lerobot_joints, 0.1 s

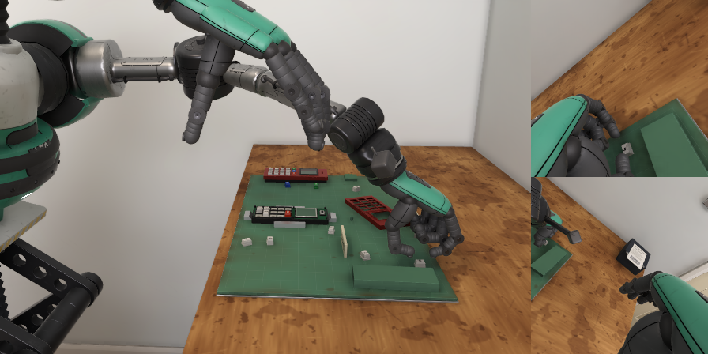R joints 6 121 34 119 102 -66 46, 496 -249 255, 0 0 -100, 100 0 0, 96, tips 15 -12 123, 21 106 124, 4 106 125, -13 107 122, -28 104 102. L joints 109 0 -109 48 74 -58 62, 722 -30 19, -1 0 -100, -100 -7 1, 10, tips 17 -29 106, 18 -65 108, 7 -43 74, -10 -40 66, -22 -39 59. Torso joints 150. Base. Camera 540 -726 365, -6 95 -31, 100 7 0
{"right_j1.pos": 5.6, "right_j2.pos": 121.1, "right_j3.pos": 33.6, "right_j4.pos": 118.6, "right_j5.pos": 101.8, "right_j6.pos": -65.9, "right_j7.pos": 46.4, "right_grip.pos": 100, "right_thumb_x.pos": 14.9, "right_thumb_y.pos": -12.0, "right_thumb_z.pos": 123.1, "right_index_x.pos": 21.1, "right_index_y.pos": 105.6, "right_index_z.pos": 124.2, "right_middle_x.pos": 3.9, "right_middle_y.pos": 106.3, "right_middle_z.pos": 125.3, "right_ring_x.pos": -12.5, "right_ring_y.pos": 106.7, "right_ring_z.pos": 121.6, "right_little_x.pos": -28.1, "right_little_y.pos": 104.3, "right_little_z.pos": 102.2, "left_j1.pos": 109.2, "left_j2.pos": -0.2, "left_j3.pos": -109.3, "left_j4.pos": 48.4, "left_j5.pos": 74.0, "left_j6.pos": -57.9, "left_j7.pos": 62.4, "left_grip.pos": 11, "left_thumb_x.pos": 17.4, "left_thumb_y.pos": -28.8, "left_thumb_z.pos": 106.1, "left_index_x.pos": 17.9, "left_index_y.pos": -65.0, "left_index_z.pos": 108.1, "left_middle_x.pos": 6.6, "left_middle_y.pos": -43.4, "left_middle_z.pos": 74.4, "left_ring_x.pos": -10.2, "left_ring_y.pos": -40.1, "left_ring_z.pos": 65.7, "left_little_x.pos": -21.7, "left_little_y.pos": -39.1, "left_little_z.pos": 59.4, "t1.pos": 149.8, "forward.pos": 0.0, "left.pos": 0.0, "turn_left.pos": 0.0}

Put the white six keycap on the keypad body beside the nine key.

{"right_j1.pos": 5.5, "right_j2.pos": 121.1, "right_j3.pos": 33.6, "right_j4.pos": 118.6, "right_j5.pos": 101.9, "right_j6.pos": -65.9, "right_j7.pos": 46.4, "right_grip.pos": 100, "right_thumb_x.pos": 14.9, "right_thumb_y.pos": -12.0, "right_thumb_z.pos": 123.1, "right_index_x.pos": 21.1, "right_index_y.pos": 105.6, "right_index_z.pos": 124.3, "right_middle_x.pos": 3.9, "right_middle_y.pos": 106.3, "right_middle_z.pos": 125.3, "right_ring_x.pos": -12.6, "right_ring_y.pos": 106.7, "right_ring_z.pos": 121.6, "right_little_x.pos": -28.2, "right_little_y.pos": 104.3, "right_little_z.pos": 102.2, "left_j1.pos": 109.1, "left_j2.pos": 0.1, "left_j3.pos": -109.6, "left_j4.pos": 49.0, "left_j5.pos": 73.4, "left_j6.pos": -57.5, "left_j7.pos": 63.2, "left_grip.pos": 10, "left_thumb_x.pos": 17.4, "left_thumb_y.pos": -28.6, "left_thumb_z.pos": 106.2, "left_index_x.pos": 17.9, "left_index_y.pos": -64.6, "left_index_z.pos": 108.0, "left_middle_x.pos": 6.6, "left_middle_y.pos": -43.5, "left_middle_z.pos": 73.7, "left_ring_x.pos": -10.3, "left_ring_y.pos": -40.8, "left_ring_z.pos": 65.0, "left_little_x.pos": -21.6, "left_little_y.pos": -39.1, "left_little_z.pos": 59.3, "t1.pos": 149.8, "forward.pos": 0.1, "left.pos": -0.1, "turn_left.pos": 0.0}
